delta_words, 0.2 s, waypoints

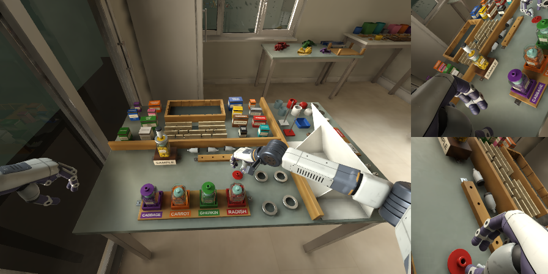R 153 633 418, 0 100 0, -67 0 74, 28, tips 15 25 124, 24 68 125, 7 68 125, -10 41 66, -21 39 59. L -360 396 187, 0 100 0, -46 0 -89, 26, tips 15 -26 124, 23 -67 125, 6 -67 125, -10 -40 66, -21 -39 60. Base. Camera 699, 0 72 70, 100 0 0

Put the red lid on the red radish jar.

R right 1 down 31 near 1 tipaway 0 close 6t500505500i500496500m500495500r500500500l500500500 L right 0 open 1t501500499i500500500m500500500r500500500l500500500 B500500500
